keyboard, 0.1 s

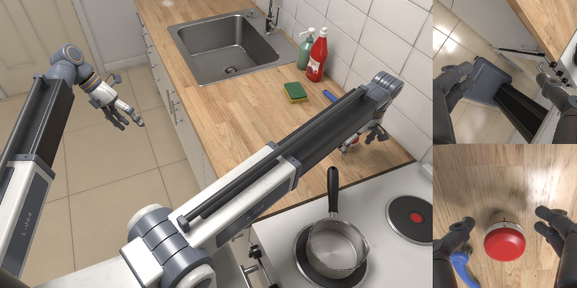R 418 794 677, -2 100 4, -94 -1 -34, 79, tips 0 -49 146, 12 47 146, -12 48 146. L -285 681 689, 52 84 -15, 71 -52 -48, 83, tips 0 51 146, 12 -50 147, -12 -50 147. Camera 1755, -3 75 66, 100 4 0

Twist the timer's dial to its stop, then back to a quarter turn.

R> a2 w6
